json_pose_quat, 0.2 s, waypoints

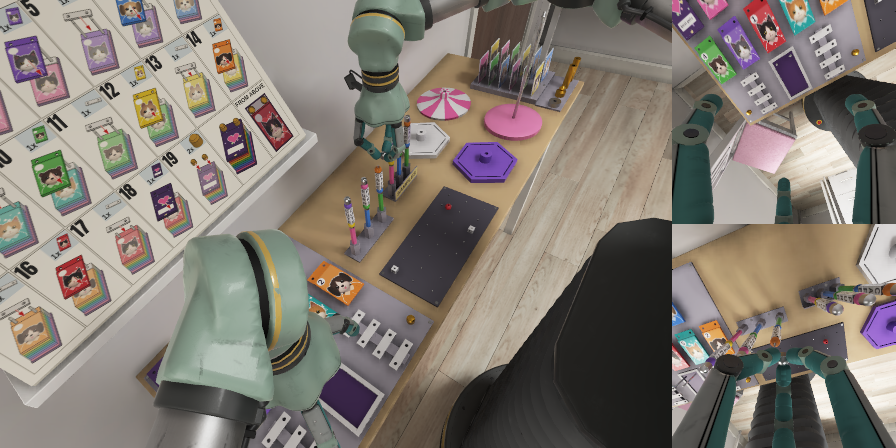R 589 -151 212, 0 0 -100, -75 -67 0, 10, tips 0 -13 146, 10 6 146, -11 6 146. L 421 270 257, 0 0 -100, 0 -100 0, 142, tips 0 82 147, 71 -41 147, -71 -41 147. Camera 282 303 699, 45 -42 -79, -79 -59 -14
{"right": {"position": [0.589, -0.151, 0.212], "rotation": [0.001, 0.912, -0.409, 0.000], "gripper": 0.010, "thumb": [0.000, -0.013, 0.146], "index": [0.010, 0.006, 0.146], "middle": [-0.011, 0.006, 0.146]}, "left": {"position": [0.421, 0.270, 0.257], "rotation": [0.000, 1.000, 0.000, -0.001], "gripper": 0.142, "thumb": [0.000, 0.082, 0.147], "index": [0.071, -0.041, 0.147], "middle": [-0.071, -0.041, 0.147]}}

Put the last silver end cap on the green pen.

{"right": {"position": [0.597, -0.142, 0.214], "rotation": [-0.001, 0.951, -0.309, -0.001], "gripper": 0.000, "thumb": [0.000, -0.010, 0.145], "index": [0.006, 0.002, 0.144], "middle": [-0.007, 0.004, 0.143]}, "left": {"position": [0.420, 0.270, 0.257]}}
